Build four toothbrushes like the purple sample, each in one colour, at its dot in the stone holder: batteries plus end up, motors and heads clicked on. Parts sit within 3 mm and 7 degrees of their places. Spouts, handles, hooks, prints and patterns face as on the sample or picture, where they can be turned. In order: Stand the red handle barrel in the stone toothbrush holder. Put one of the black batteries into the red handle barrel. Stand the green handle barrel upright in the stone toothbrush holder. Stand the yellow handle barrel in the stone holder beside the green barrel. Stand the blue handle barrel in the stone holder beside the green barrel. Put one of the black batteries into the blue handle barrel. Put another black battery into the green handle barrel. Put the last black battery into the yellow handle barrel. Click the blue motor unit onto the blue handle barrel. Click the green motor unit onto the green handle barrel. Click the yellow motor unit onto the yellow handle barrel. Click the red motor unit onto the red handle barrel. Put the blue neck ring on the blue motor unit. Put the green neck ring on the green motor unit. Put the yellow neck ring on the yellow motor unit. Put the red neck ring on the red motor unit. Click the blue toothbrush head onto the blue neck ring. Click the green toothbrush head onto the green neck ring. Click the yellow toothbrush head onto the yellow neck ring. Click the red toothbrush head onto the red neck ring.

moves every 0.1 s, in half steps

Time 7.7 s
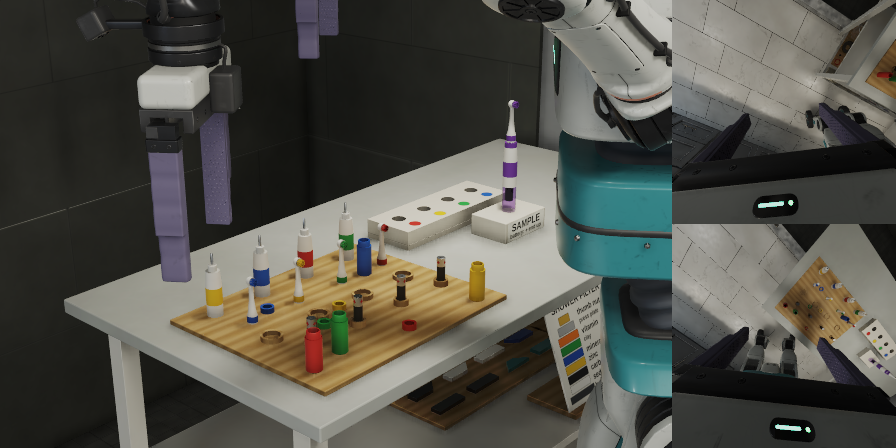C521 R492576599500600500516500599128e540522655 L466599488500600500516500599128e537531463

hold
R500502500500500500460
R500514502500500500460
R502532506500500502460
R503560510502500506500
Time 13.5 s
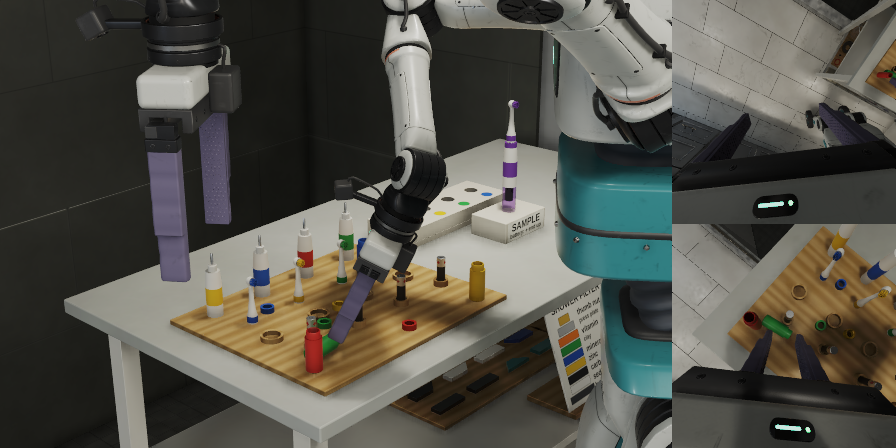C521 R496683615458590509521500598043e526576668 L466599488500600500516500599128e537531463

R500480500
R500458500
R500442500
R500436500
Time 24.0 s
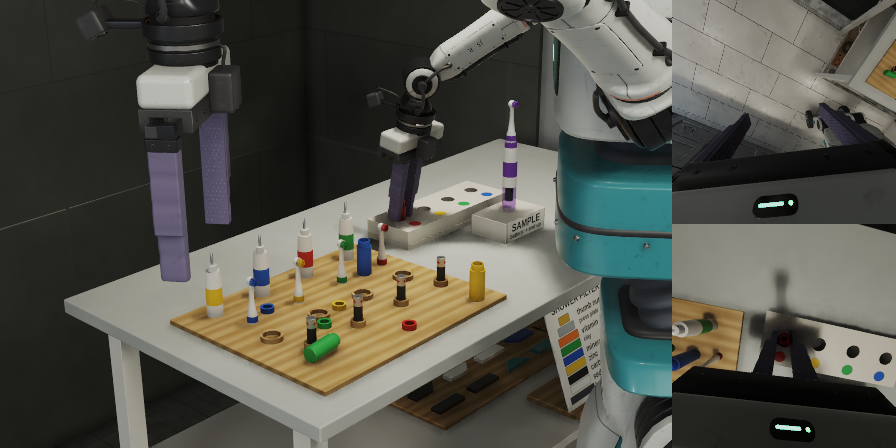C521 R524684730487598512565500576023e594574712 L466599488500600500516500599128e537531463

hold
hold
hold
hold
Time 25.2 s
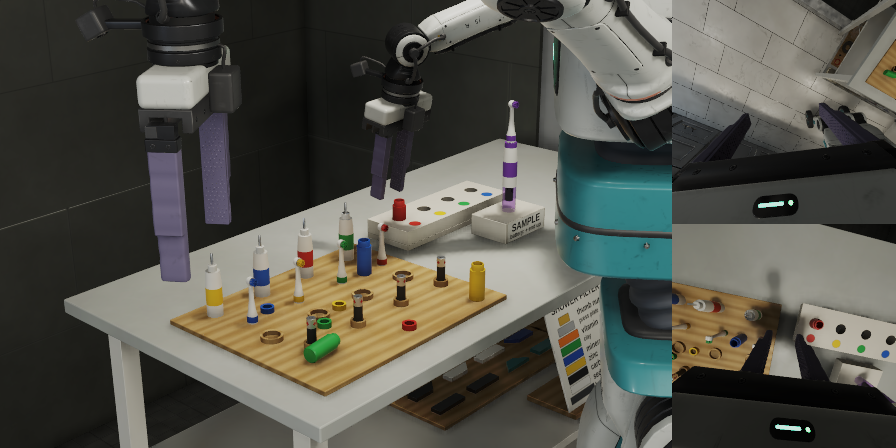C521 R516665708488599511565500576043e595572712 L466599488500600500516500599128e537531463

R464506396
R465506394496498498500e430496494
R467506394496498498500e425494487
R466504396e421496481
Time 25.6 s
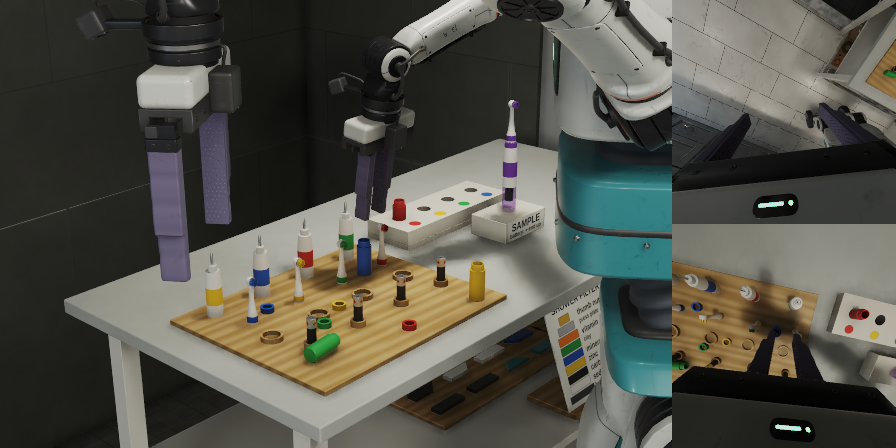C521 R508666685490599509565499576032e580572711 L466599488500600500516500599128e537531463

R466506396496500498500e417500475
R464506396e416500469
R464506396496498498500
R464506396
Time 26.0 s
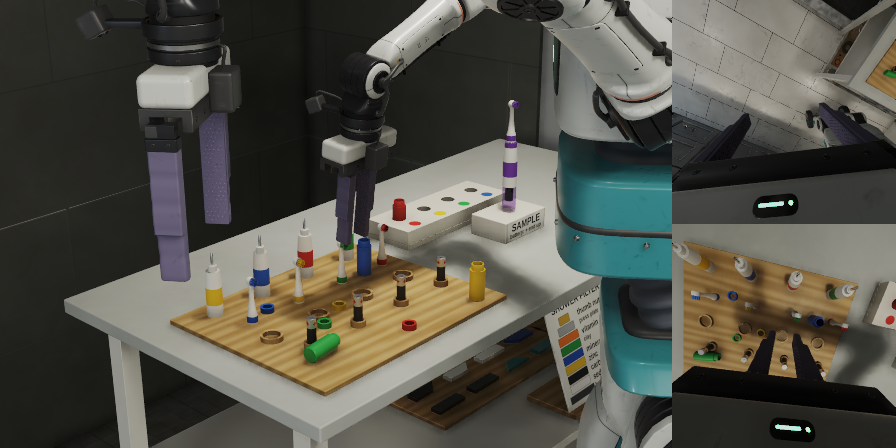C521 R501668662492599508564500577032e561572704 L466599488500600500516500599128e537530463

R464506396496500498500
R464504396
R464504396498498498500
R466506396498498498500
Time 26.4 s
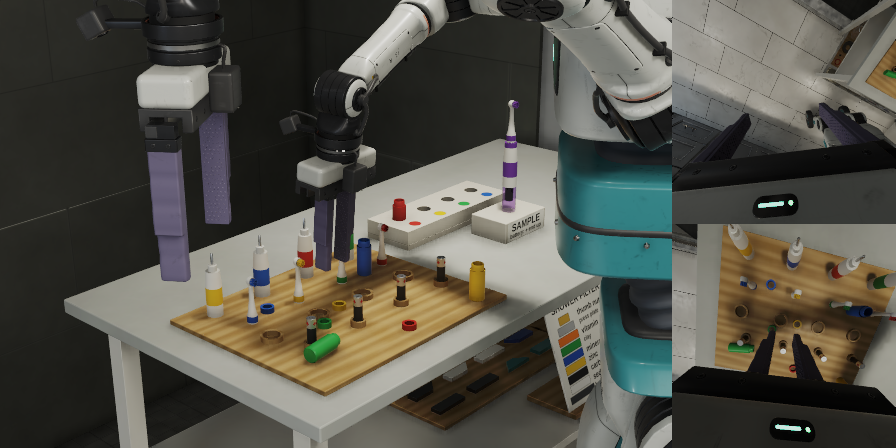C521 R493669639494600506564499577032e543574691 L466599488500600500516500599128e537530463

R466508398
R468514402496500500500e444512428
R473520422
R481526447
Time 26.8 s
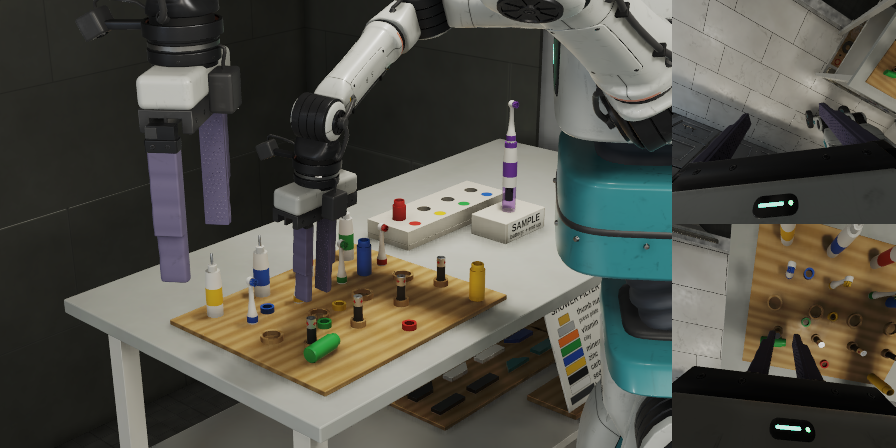C521 R487673620495600505564500577032e531577676 L466599488500600500516500599128e537531463

R492528471
R497526492
R500516500
hold
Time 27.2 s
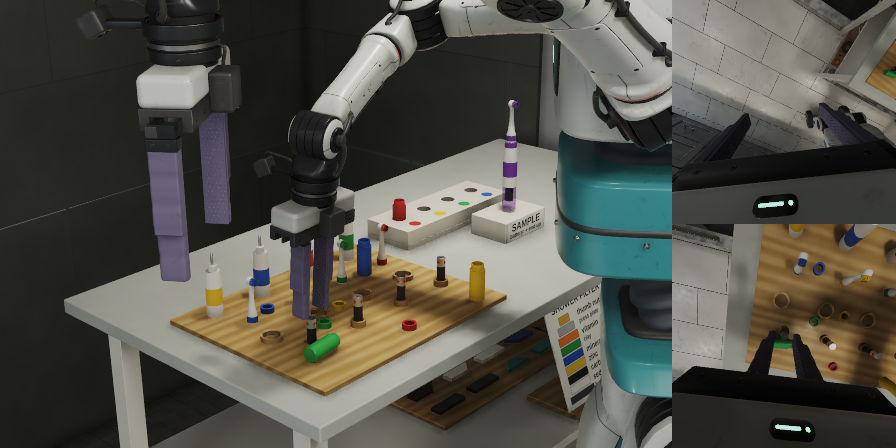C521 R486677618494600505564500577032e529581672 L466599488500600500516500599128e537531463

hold
hold
hold
R500510502500498498500
R500522502
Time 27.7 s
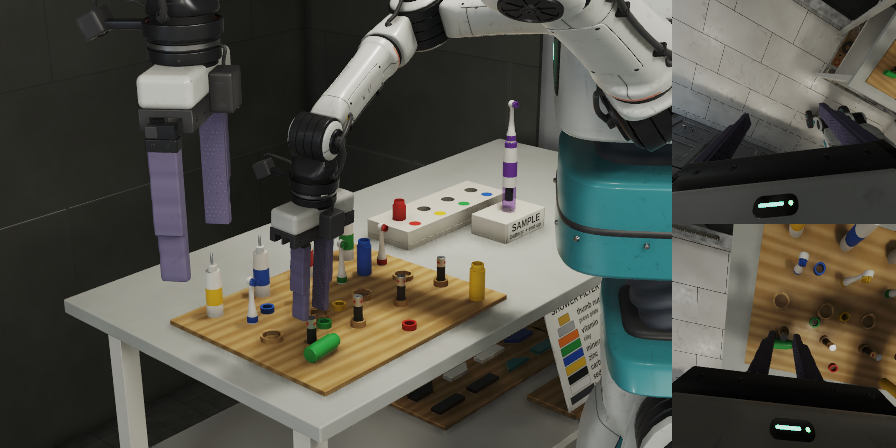C521 R486678618495600505563500577032e529581672 L466599488500600500516500599128e537531463

R500524500
R500520500
hold
hold
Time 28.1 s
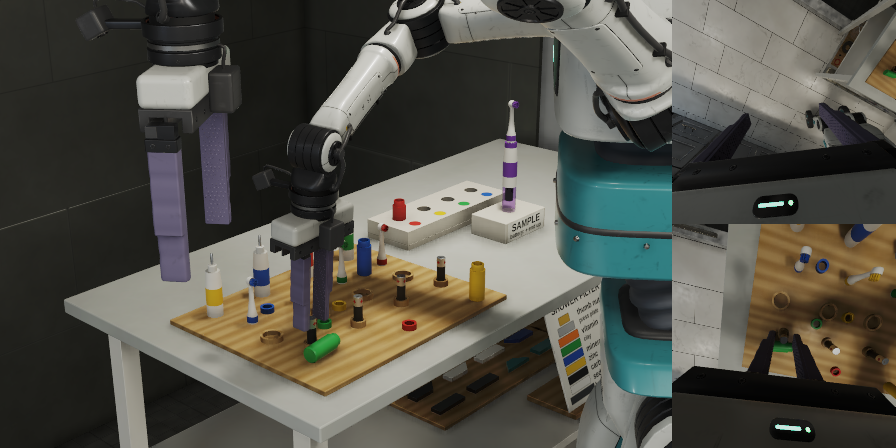C521 R486682618495600505563500577032e529584671 L466599488500600500516500599128e537531463

R500500500500500500468
hold
hold
hold
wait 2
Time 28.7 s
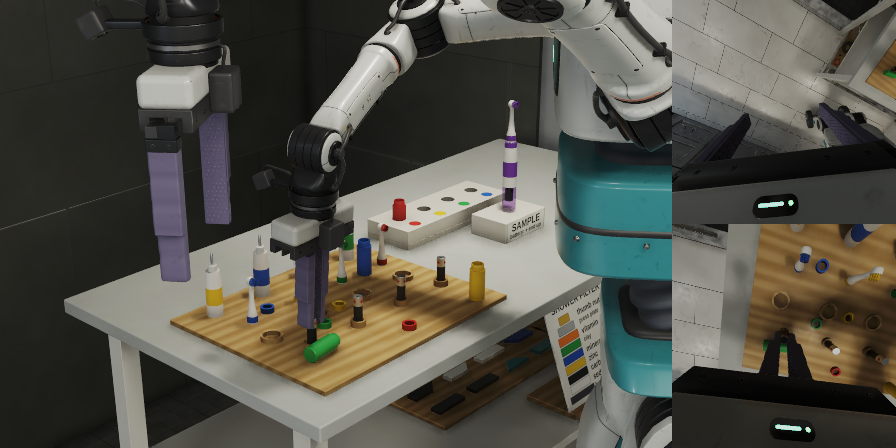C521 R486682618495600505563500577013e529584671 L466599488500600500516500599128e537531463

hold
hold
R500482500
R500464502
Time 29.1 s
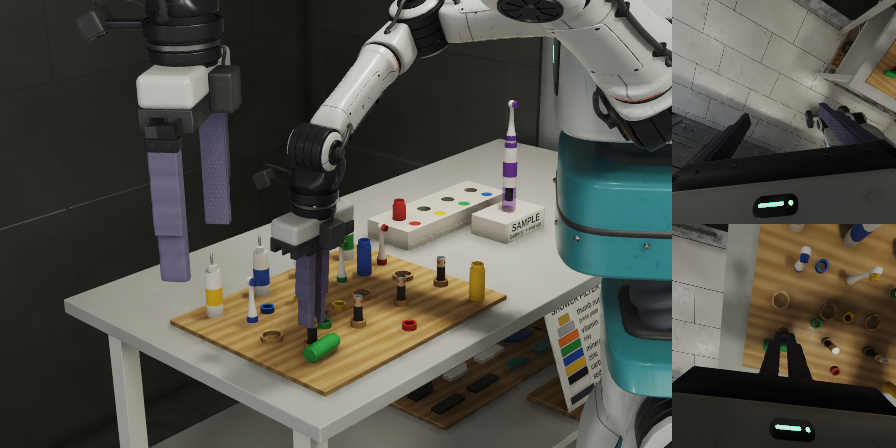C521 R486680618495600505563500578013e529583671 L466599488500600500516500599128e537531463

R503450512
R510448529
R518454561
R528466590
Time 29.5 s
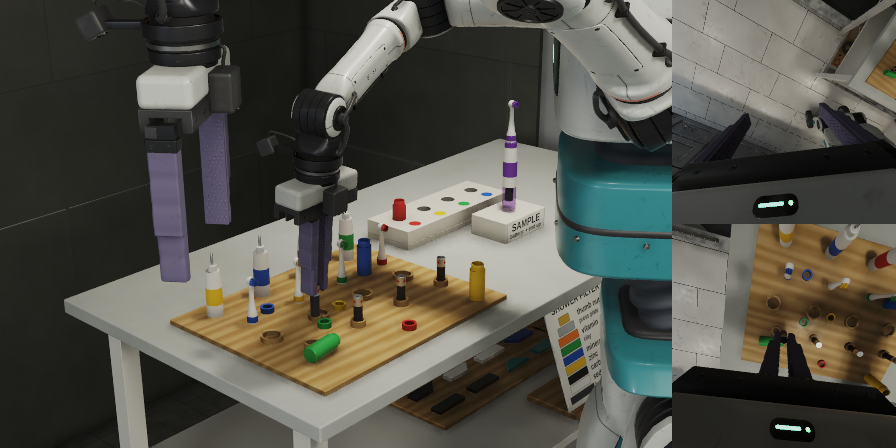C521 R488670625494600505563500577013e533576679 L466599488500600500516500599128e537531463

R534476602
R536480604
R536484604e570480564
R533484606
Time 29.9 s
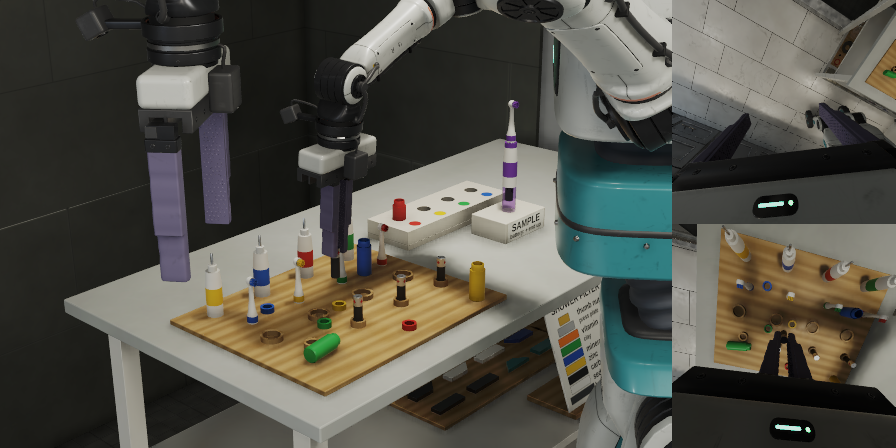C521 R496665648494600504563500578013e549572696 L466599488500600500516500599128e537531463

R533484606500502498500
R535484606
R535484606
R534482604
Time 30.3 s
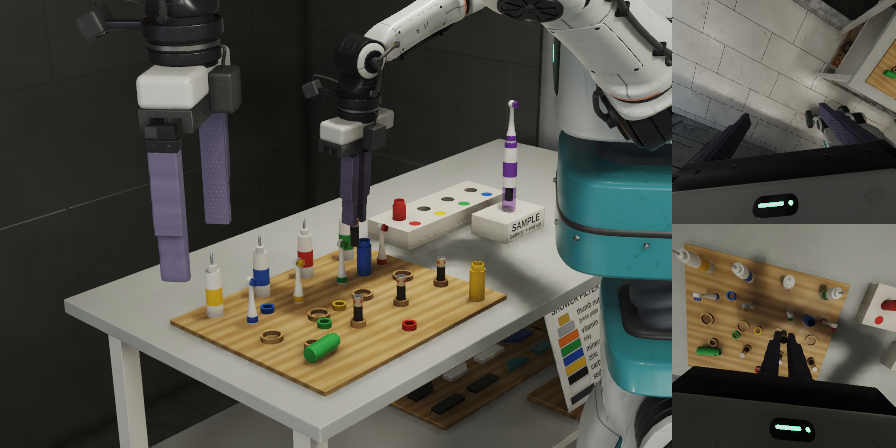C521 R503661671495600504564500577013e567571707 L466599488500600500516500599128e537531463

R534482604
R533484606
R533484606502502500500
R533484606
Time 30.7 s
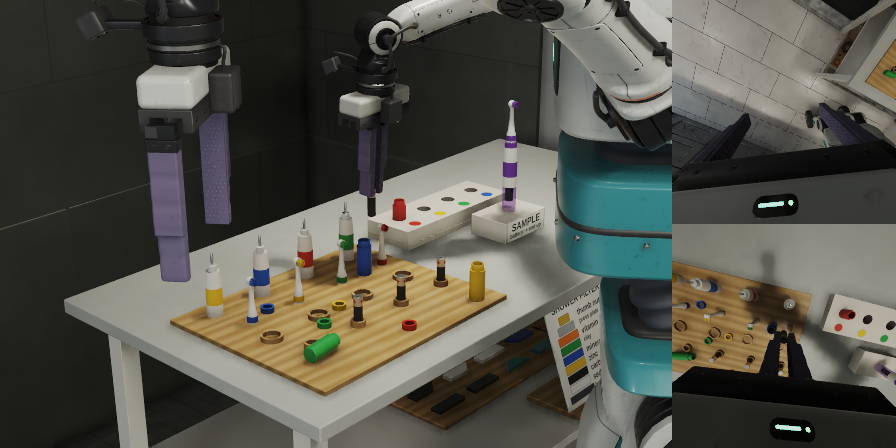C521 R511658695495600504564500577013e584571711 L466599488500600500516500599128e537531463

R533484606
R535486606
R535492606
R532500600
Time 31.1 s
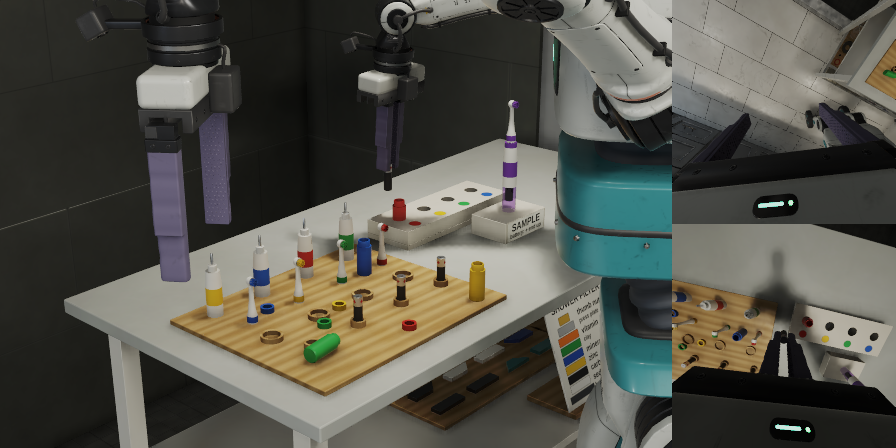C521 R519655718495600504564500577013e595571712 L466599488500600500516500599128e537531463

R525520580502502498500
R519538555
R508542529
R502534508
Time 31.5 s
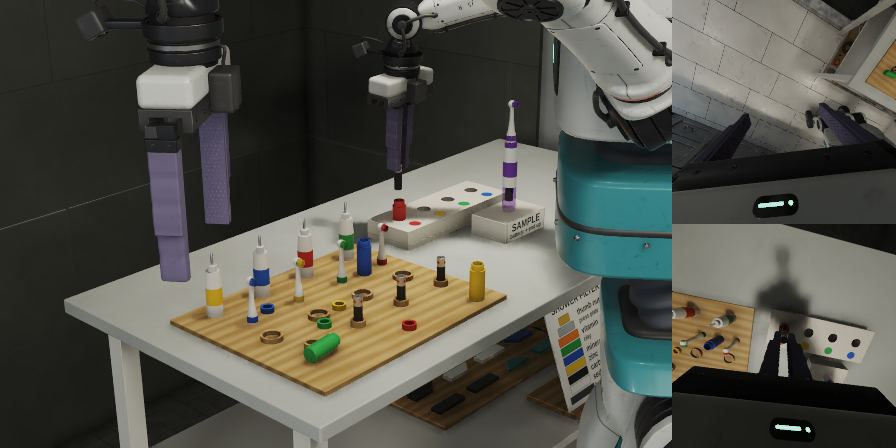C521 R523661731496600504565499576013e596572712 L466599488500600500516500599128e537531463

R500516500
hold
R500500500
hold
hold
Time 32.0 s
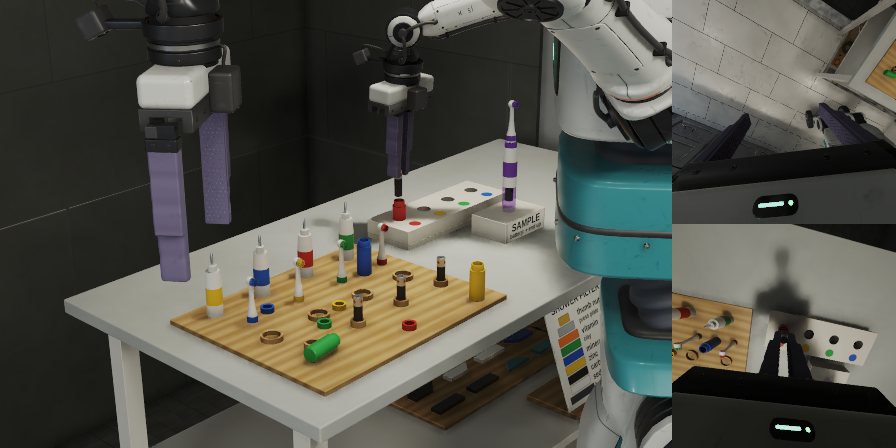C521 R523664731496600505565499576013e596573712 L466599488500600500516500599128e537531463

hold
R500502498
R502506498
R502510498
R502512500
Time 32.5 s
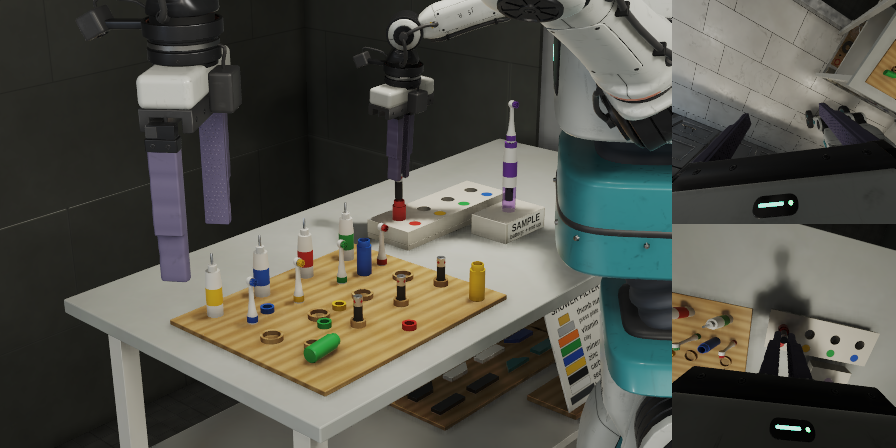C521 R523665731496600505565499576013e596573712 L466599488500600500516500599128e537531463

R500512500
R500512500e496496502
R500510500e494496502
R500510500e496498502
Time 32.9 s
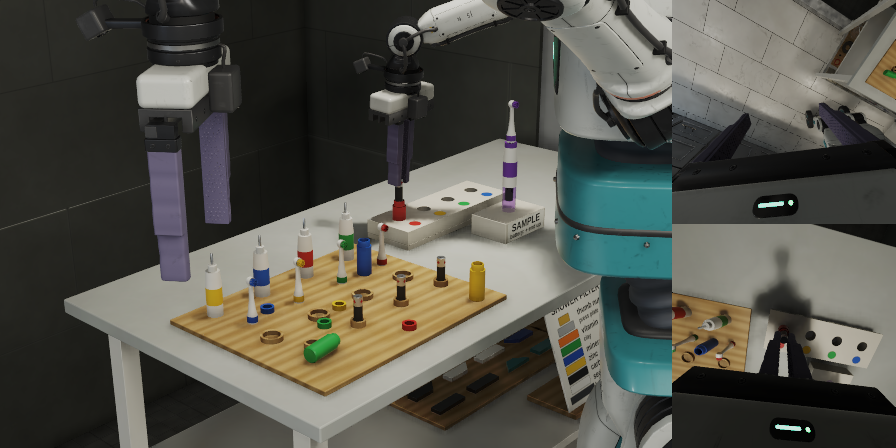C521 R523668731496600505565499576013e594573712 L466599488500600500516500599128e537530463

R500512500
R500510500
R500510500
R500512500
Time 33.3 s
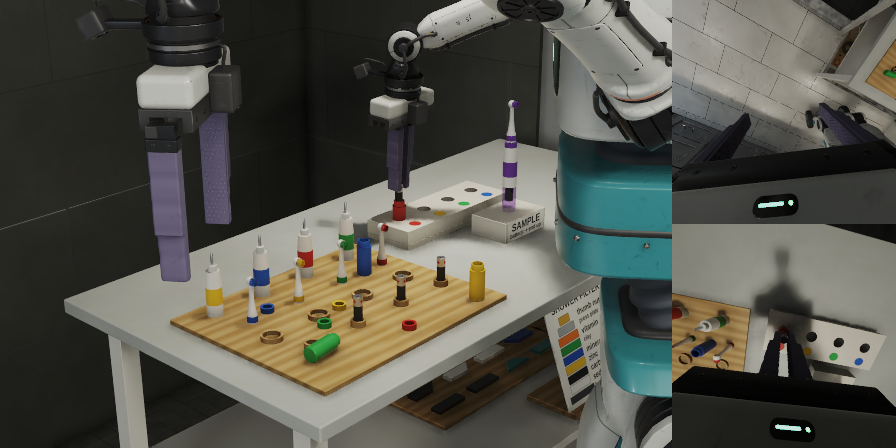C521 R523670731496600505565499576013e593573712 L466599488500600500516500599128e537531463

R500512500
R500510500
R500510500
R500512500
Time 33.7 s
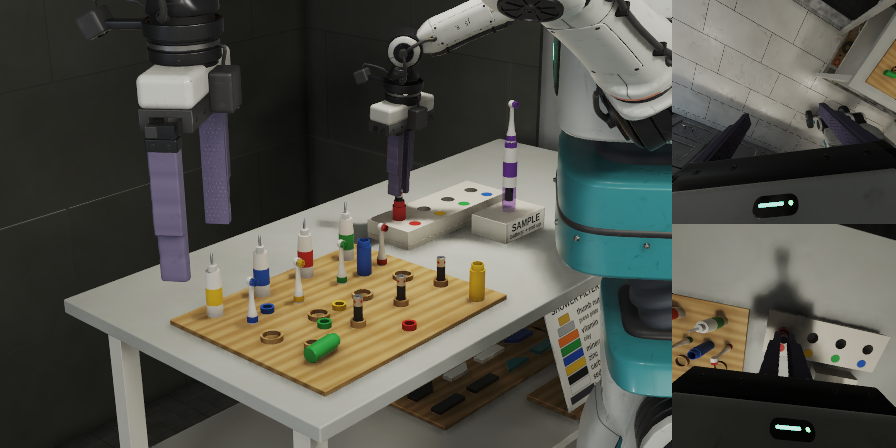C521 R523673731496600505565499576013e592573712 L466599488500600500516500599128e537531463

R500512500
R500512500
R500510500
hold
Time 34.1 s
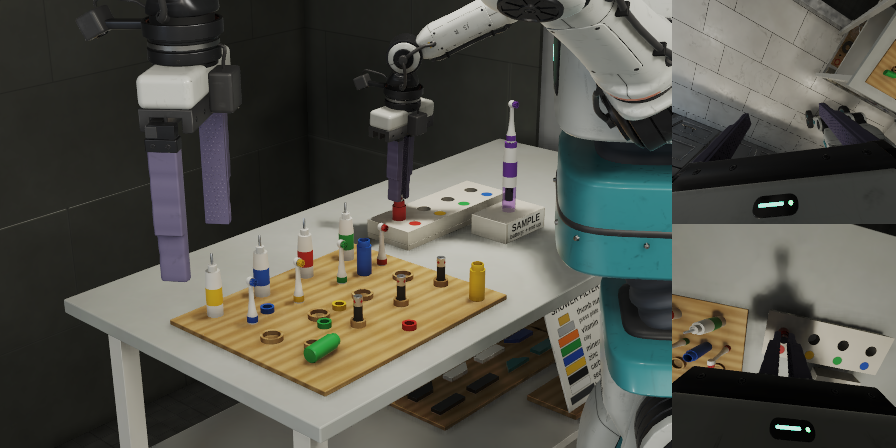C521 R523675731496600505565499576013e591574712 L466599488500600500516500599128e537531463

hold
R500500500500500500519
hold
hold
hold
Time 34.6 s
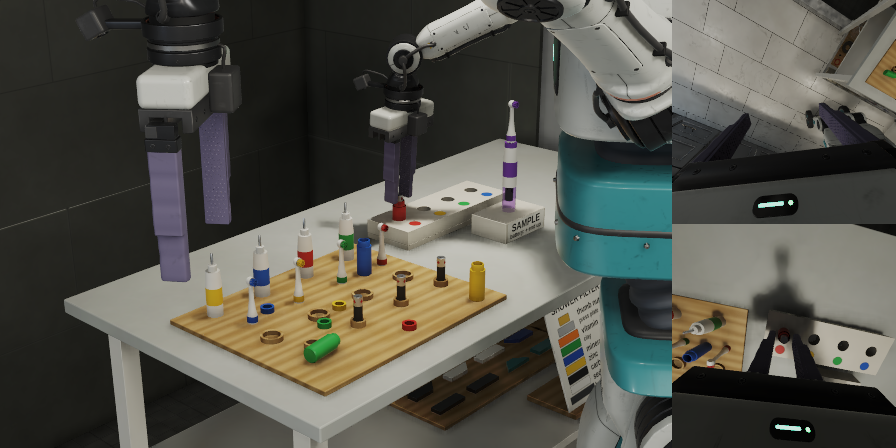C521 R523675731496600505565499576032e591574712 L466599488500600500516500599128e537531463

hold
hold
R500484498500500500515
R498468492498502500500
R492458463492512500500
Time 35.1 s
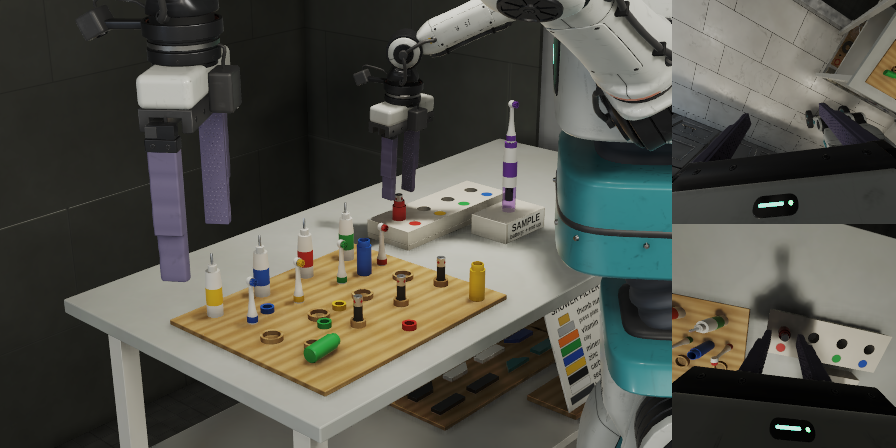C521 R523672730496600504566499576047e593573712 L466599488500600500516500599128e537531463

R484458431486522499500
R479472413482526497500
R476488404480530497500
R478500404478530499500
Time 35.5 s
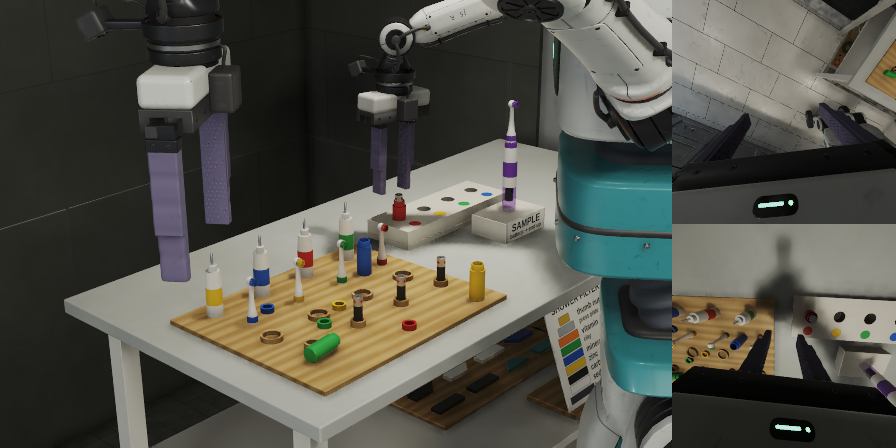C521 R519665712497600493579507561047e591573712 L466599488500600500516500599128e537531463

R478504408478530499500e480496499
R479506413478530497500e476494501
R477504414480530499500
R477504416480530499500
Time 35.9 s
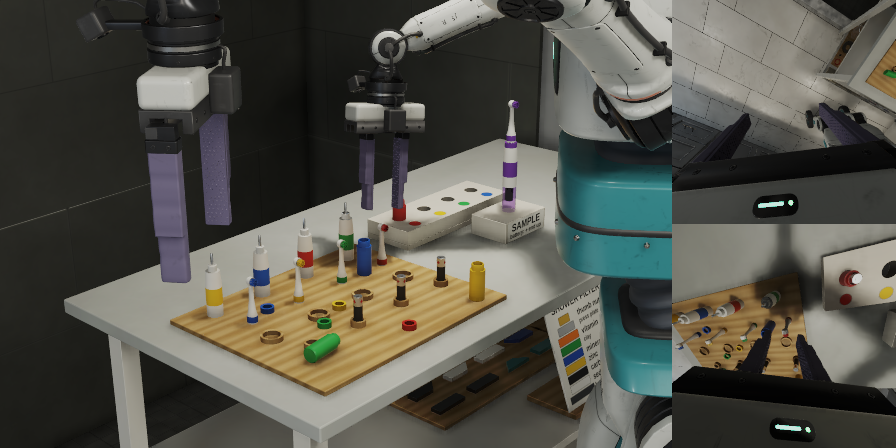C521 R514666693495598479591513540047e587572712 L466599488500600500516500599128e537531463

R479502417478530499500
R481504421478530499500
R479502421480530499500
R479502421480530499500
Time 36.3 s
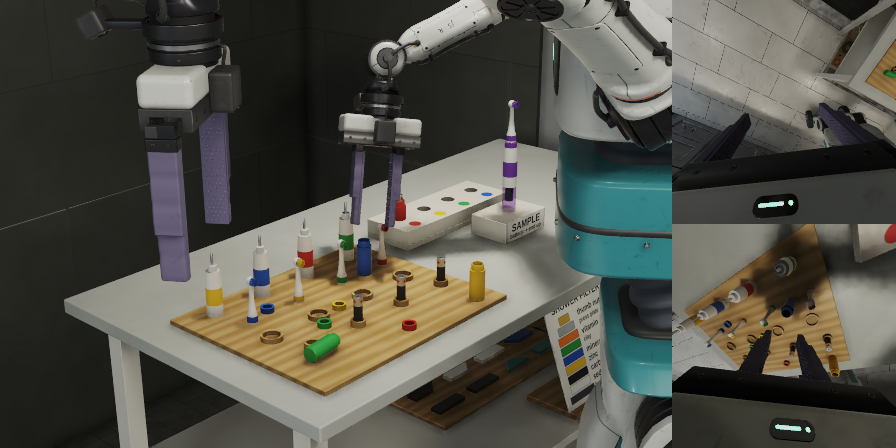C521 R509667675490593466597516515047e584574711 L466599488500600500516500599128e537531463

R477502420480530499500
R477502420478530499500
R477502422478528499500e482502497
R479502421480528499500
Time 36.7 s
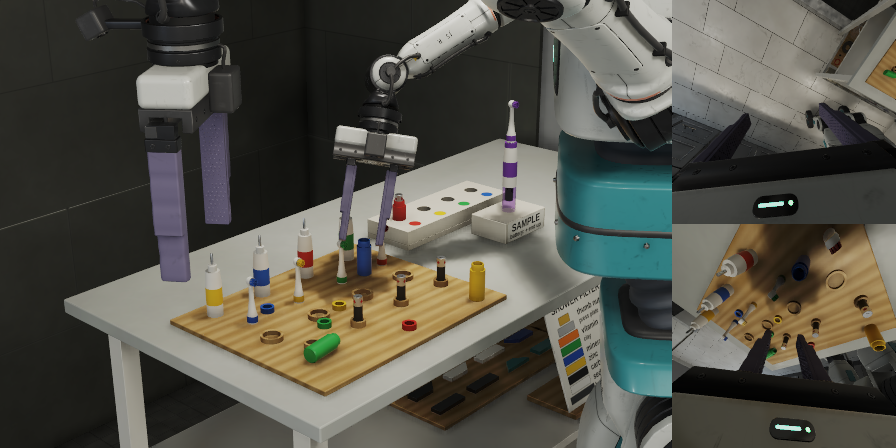C521 R504668657482587455598515491047e580575710 L466599488500600500516500599128e537531463

R477500420480530499500
R477502418480530497500
R475502416480530499500
R473504412480530499500
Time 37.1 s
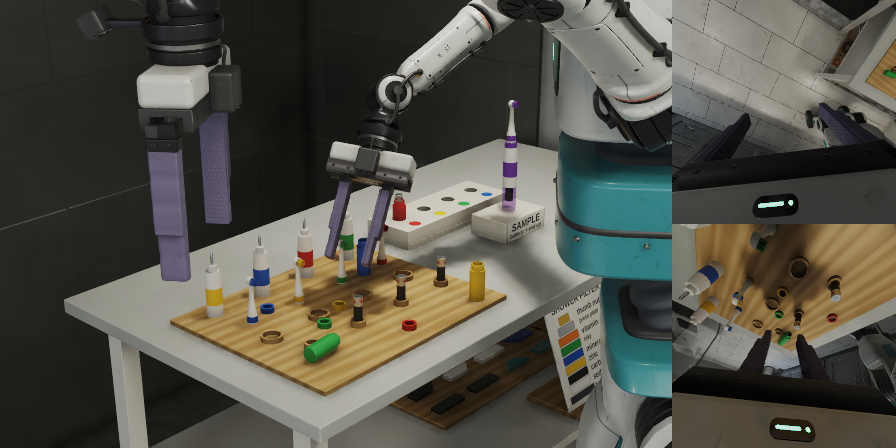C521 R499668639472580448594511467047e574577709 L466599488500600500516500599128e537531463

R473506412480530499500e449504481
R473506414482528499500e443504476
R475508416482526499500e457530477
R483514427484522497500e477556481
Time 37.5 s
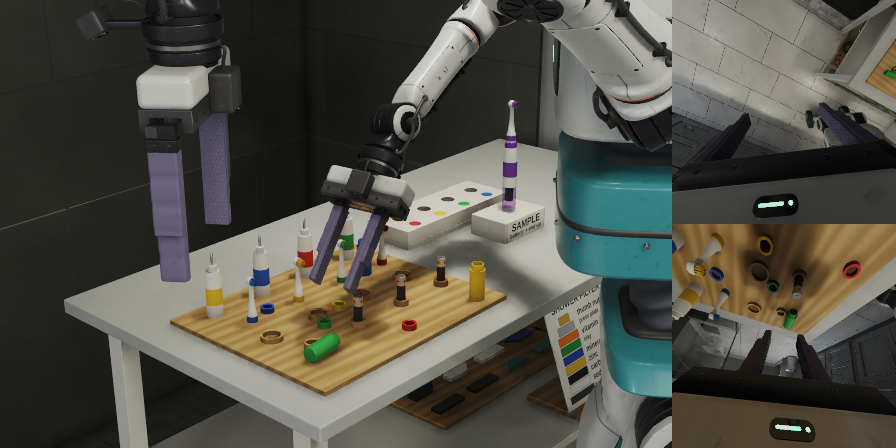C521 R493670620462573444585504447047e563580704 L466599488500600500516500599128e537531463

R485522447488516499500
R488526473494510500500
R495526490
R500518500
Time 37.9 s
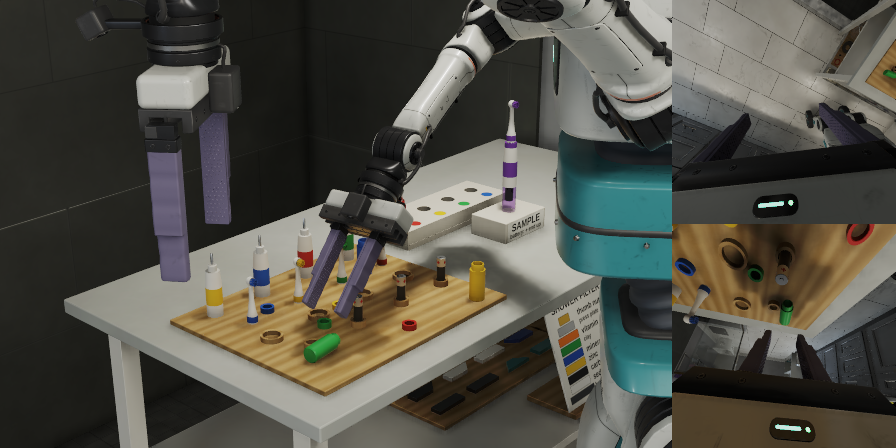C521 R491675612458571443580500441047e561590701 L466599488500600500516500599128e537531463

R500508502
hold
hold
hold
R500514502
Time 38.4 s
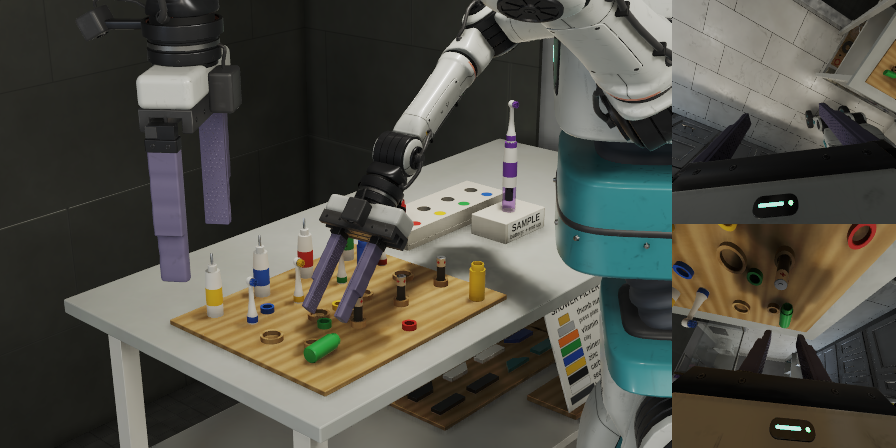C521 R491676612458571443580500440047e561590701 L466599488500600500516500599128e537531463

R500530504
R500542502
R498546500502502502500
R500538500
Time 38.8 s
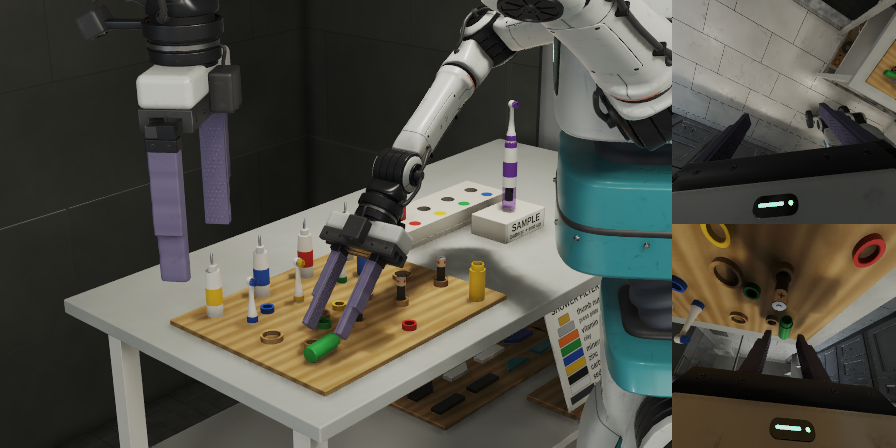C521 R491684613457571443580500440047e560595699 L466599488500600500516500599128e537531463

R500524502500500500500
R498510502
hold
hold
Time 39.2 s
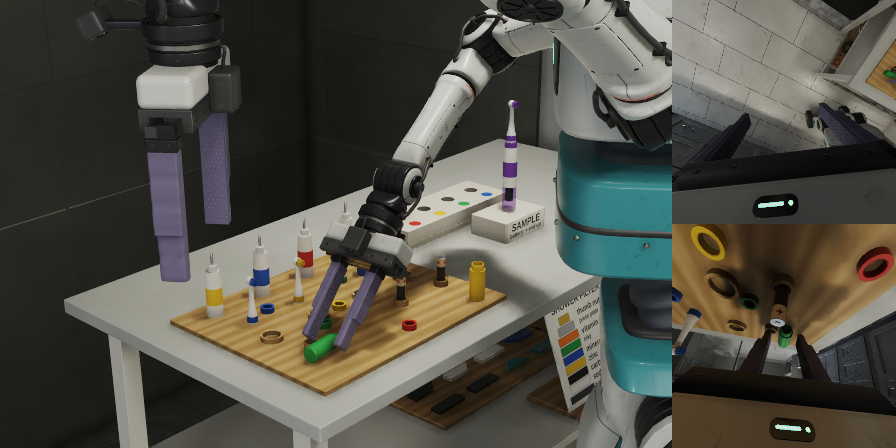C521 R491687613457571443580501440047e559597698 L466599488500600500516500599128e537531463

R502500500500500500460
R502500500500500500460
R500500500500500500460
R500500500500500500464
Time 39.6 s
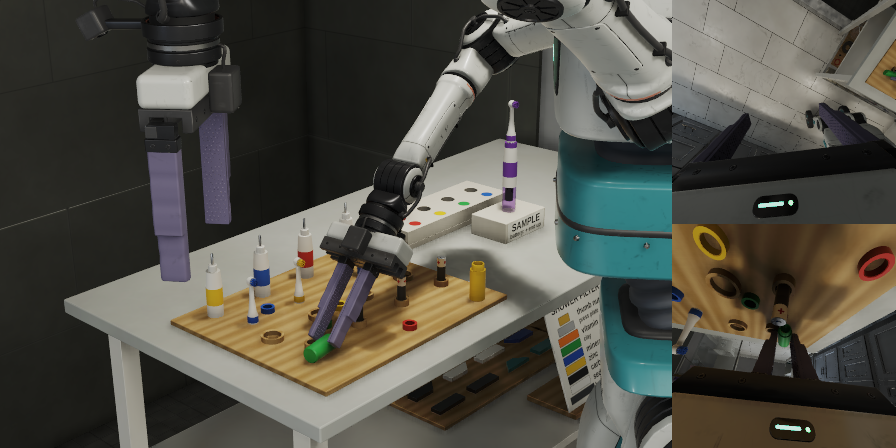C521 R491687613457570443580501440024e560597698 L466599488500600500516500599128e537531463

hold
hold
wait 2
R502486498e498488504
R502464500502500498500
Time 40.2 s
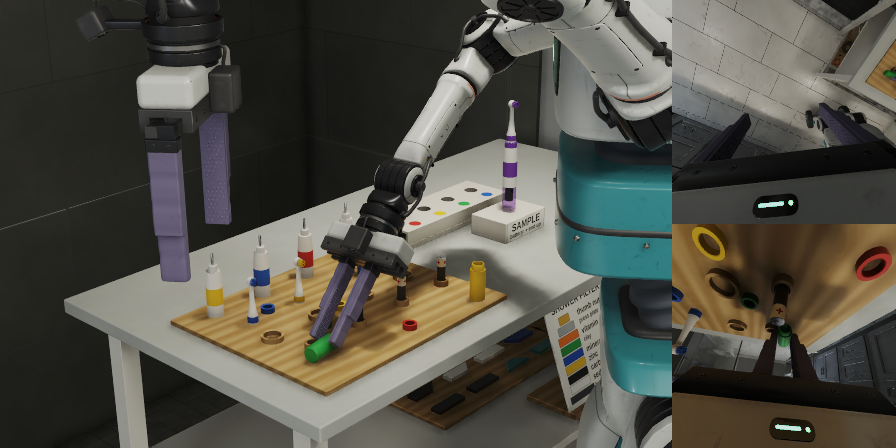C521 R491686613457571443580500440024e560596698 L466599488500600500516500599128e537531463

R503434508506502494500
R513414519513502489500
R530414538517502483500
R547428557519502481500e532430528
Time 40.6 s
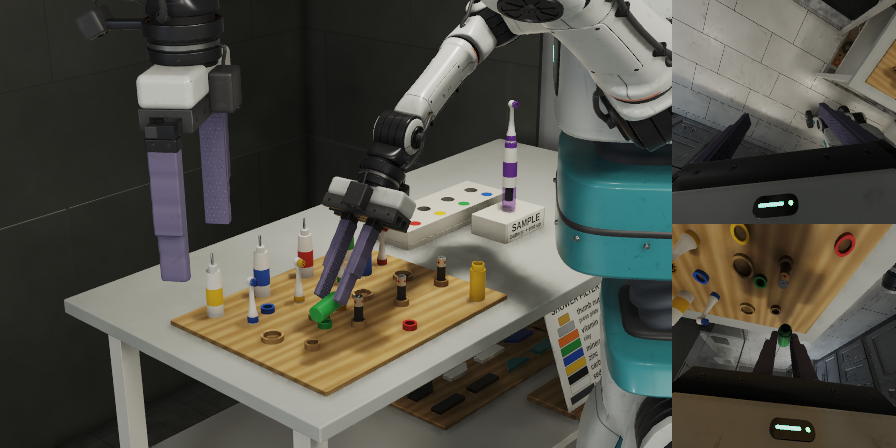C521 R494670618462578451579500439023e563585703 L466599488500600500516500599128e537531463

R560456574519502479500
R569480586521502479500
R572498593523502477500
R572506595524504475500
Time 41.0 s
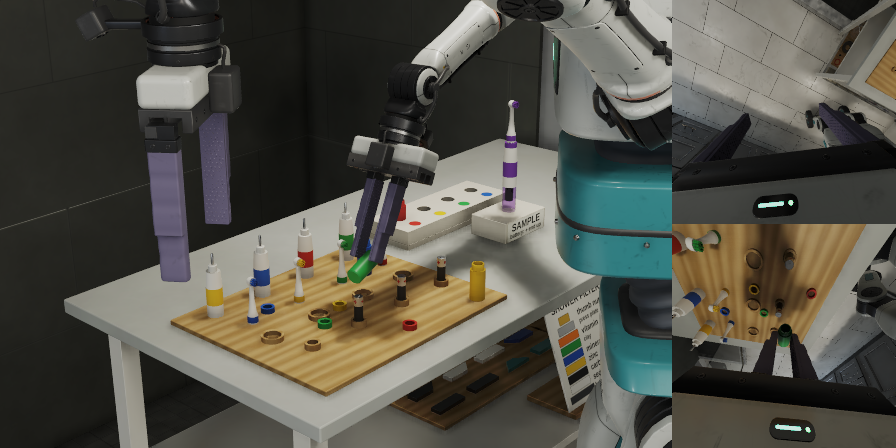C521 R508664636474590465578498437023e575576709 L466599488500600500516500599128e537530463

R574508595526504476500
R574508597526504476500
R570508599528504476500
R566508602528504474500
